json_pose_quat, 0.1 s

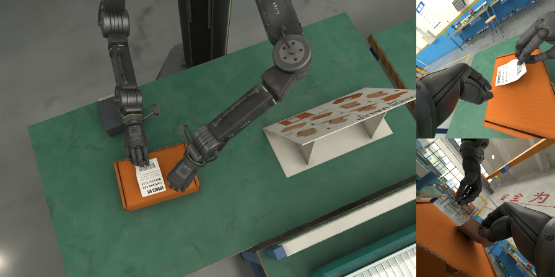R 643 103 931, 67 39 -63, 50 40 77, 0, tips 14 35 103, 19 43 105, 4 44 105, -10 41 101, -23 40 92. L 652 210 942, 1 -15 -99, -95 30 -6, 3, tips 13 -32 104, 17 -48 106, 4 -48 105, -11 -48 102, -23 -50 92. Base. Camera 800 366 1927, -29 -11 -95, -36 93 0
{"right": {"position": [0.643, 0.103, 0.931], "rotation": [0.229, 0.414, 0.804, 0.361], "gripper": 0.000, "thumb": [0.014, 0.035, 0.103], "index": [0.019, 0.043, 0.105], "middle": [0.004, 0.044, 0.105], "ring": [-0.010, 0.041, 0.101], "little": [-0.023, 0.040, 0.092]}, "left": {"position": [0.652, 0.210, 0.942], "rotation": [0.040, 0.589, -0.805, 0.064], "gripper": 0.003, "thumb": [0.013, -0.032, 0.104], "index": [0.017, -0.048, 0.106], "middle": [0.004, -0.048, 0.105], "ring": [-0.011, -0.048, 0.102], "little": [-0.023, -0.050, 0.092]}, "base": [0.000, 0.000, 0.000]}

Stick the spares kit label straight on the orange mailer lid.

{"right": {"position": [0.634, 0.096, 0.906], "thumb": [0.015, 0.045, 0.099], "index": [0.017, 0.034, 0.102], "middle": [0.004, 0.040, 0.103]}, "left": {"position": [0.663, 0.184, 0.931], "gripper": 0.004, "thumb": [0.013, -0.031, 0.104], "index": [0.017, -0.048, 0.105], "middle": [0.004, -0.048, 0.106], "ring": [-0.011, -0.049, 0.102]}}
